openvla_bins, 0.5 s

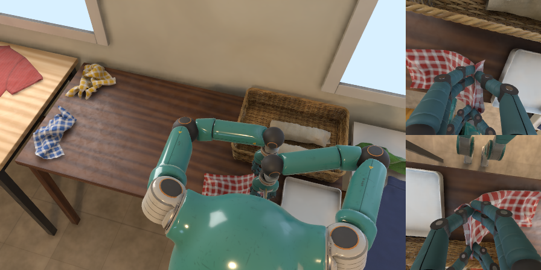R 212 233 1294, -3 58 81, -99 -10 3, 0, tips 0 -8 146, 12 4 147, -12 4 147. L 229 145 1354, -3 58 81, 99 12 -5, 0, tips 0 11 146, 12 -4 146, -12 -5 146. Base. Camera 2050, 2 -58 -81

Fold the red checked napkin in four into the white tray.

129 87 107 128 117 108 0 128 128 128 128 128 128 128 128 128 118 87 107 128 117 108 0 128 128 128 128 128 128 128 128 128 128 128 128
